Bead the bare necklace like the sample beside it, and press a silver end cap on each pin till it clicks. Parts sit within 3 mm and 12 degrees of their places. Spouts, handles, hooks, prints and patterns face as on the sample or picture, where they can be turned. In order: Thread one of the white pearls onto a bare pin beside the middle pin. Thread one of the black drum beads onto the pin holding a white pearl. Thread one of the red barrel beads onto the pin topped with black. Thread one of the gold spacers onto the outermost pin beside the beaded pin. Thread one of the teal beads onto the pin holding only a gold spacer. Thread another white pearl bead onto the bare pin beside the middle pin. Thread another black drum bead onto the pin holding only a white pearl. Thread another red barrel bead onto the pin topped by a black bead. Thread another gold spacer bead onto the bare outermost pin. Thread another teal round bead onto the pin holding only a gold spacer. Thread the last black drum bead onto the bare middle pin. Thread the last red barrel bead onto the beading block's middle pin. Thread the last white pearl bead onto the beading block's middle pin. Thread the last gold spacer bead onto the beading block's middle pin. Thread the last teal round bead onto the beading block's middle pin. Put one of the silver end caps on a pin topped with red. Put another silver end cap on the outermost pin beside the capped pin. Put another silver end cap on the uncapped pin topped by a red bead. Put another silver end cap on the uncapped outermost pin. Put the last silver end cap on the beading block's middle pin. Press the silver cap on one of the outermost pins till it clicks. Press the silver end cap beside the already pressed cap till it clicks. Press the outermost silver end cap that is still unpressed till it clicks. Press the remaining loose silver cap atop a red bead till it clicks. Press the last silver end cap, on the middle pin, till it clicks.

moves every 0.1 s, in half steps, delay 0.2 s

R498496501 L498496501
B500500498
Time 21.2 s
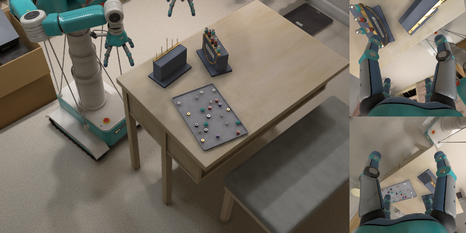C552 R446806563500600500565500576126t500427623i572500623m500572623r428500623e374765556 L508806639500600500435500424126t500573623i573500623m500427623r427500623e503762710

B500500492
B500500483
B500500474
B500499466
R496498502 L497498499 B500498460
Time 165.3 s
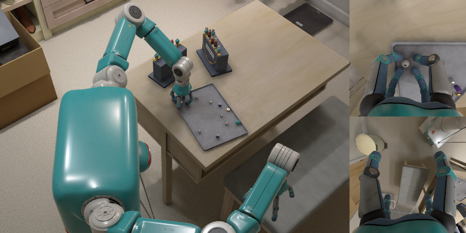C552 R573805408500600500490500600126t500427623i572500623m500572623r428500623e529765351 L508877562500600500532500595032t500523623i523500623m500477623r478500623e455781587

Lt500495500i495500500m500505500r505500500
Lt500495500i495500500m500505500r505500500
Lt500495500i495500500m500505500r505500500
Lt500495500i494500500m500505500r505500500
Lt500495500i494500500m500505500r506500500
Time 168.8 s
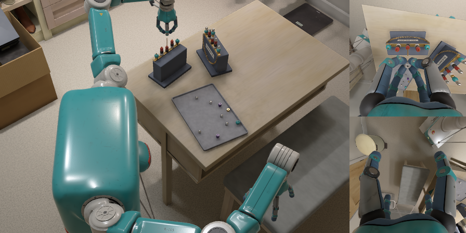C552 R573805408500600500490500600126t500427623i572500623m500572623r428500623e529765351 L491820615500600500496500600010t500511623i512500623m500487623r488500623e428757581

hold
hold
L500514500
L498530501
L498530501
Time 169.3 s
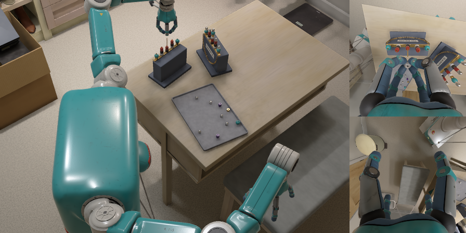C552 R573805408500600500491500600126t500427623i572500623m500572623r428500623e529765351 L491821615500600500495500600010t500511623i512500623m500487623r488500623e428757581

L497520499
L499512498
L497512499
L498516501
L500520500
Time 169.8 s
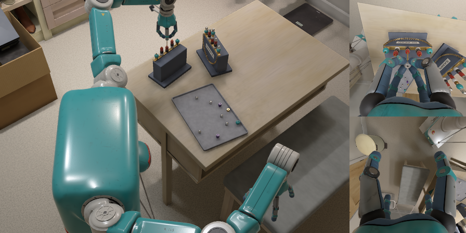C552 R573805408500600500490500600126t500427623i572500623m500572623r428500623e529765351 L491828615500600500495500600010t500511623i512500623m500487623r488500623e429758581

L499528498
L497534499
L498534501
L498528501
L500518500
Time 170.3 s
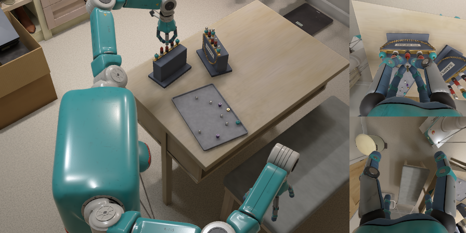C552 R573805408500600500490500600126t500427623i572500623m500572623r428500623e529765351 L491835615500600500495500600011t500511623i512500623m500487623r488500623e430758582

L499508498
L497502499
hold
hold
hold
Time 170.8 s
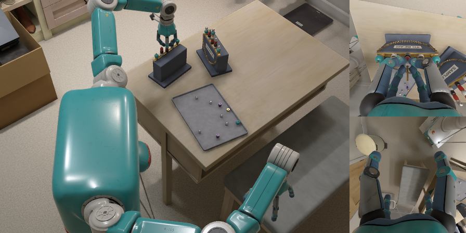C552 R573805408500600500490500600126t500427623i572500623m500572623r428500623e529765351 L491839615500600500495500600011t500511623i512500623m500487623r488500623e431759582

L500498500t500496498i493500497m500506497r507500497
Lt500501500i499500500m500501500r501500500
Lt500501500i501500500m500499500r499500500
L497494499t500502500i503500500m500497500r497500500
L497480499t500503499i504500499m500496499r496500499
L498462501t500507500i507500500m500493500r493500500
L500440500m500495500
L505430496i504500500r496500500
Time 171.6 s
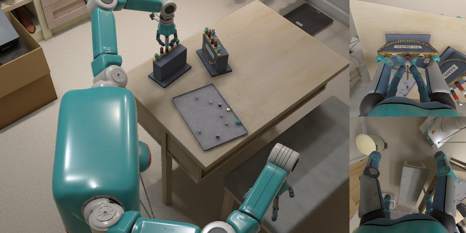C552 R573805408500600500490500600126t500427623i572500623m500572623r428500623e529765351 L491837615500600500495500600018t500515623i516500623m500484623r484500623e430759582

L528452471500504500500
L558482444500508500500
L577506429500512500500
L581516427500510500500
L578522426500510500500
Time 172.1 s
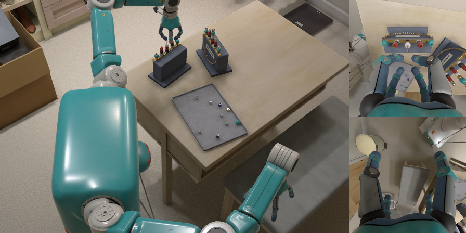C552 R573805408500600500490500600126t500427623i572500623m500572623r428500623e529765351 L497826609500600500498500600027t500520623i521500623m500480623r480500623e431758582

L576526427500510500500
L577530429500510500500
L577532429500510500500e575536505
L575532429500510500500e579534498
L573532430499512498500e581534493
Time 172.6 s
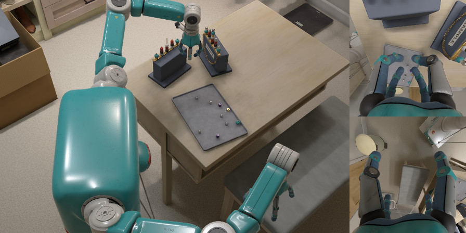C552 R573805408500600500490500600126t500427623i572500623m500572623r428500623e529765351 L519833589500600500508500600027t500520623i521500623m500479623r479500623e448768586

L573538430499512498500
L572542433500510500500
L572546433500510500500
L571548434499510498500
L567556436501510497500
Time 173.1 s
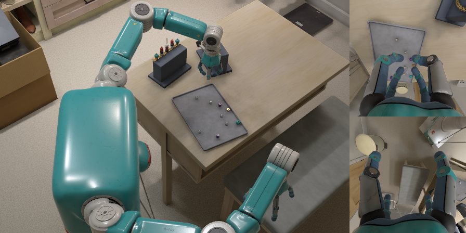C552 R573805408500600500491500600126t500427623i572500623m500572623r428500623e529765351 L540843570499600500518500598027t500520623i521500623m500479623r479500623e470778583

L561562441502510499500
L548564456500510500500
L532558470499510498500
L515542484499508498500
L504526494
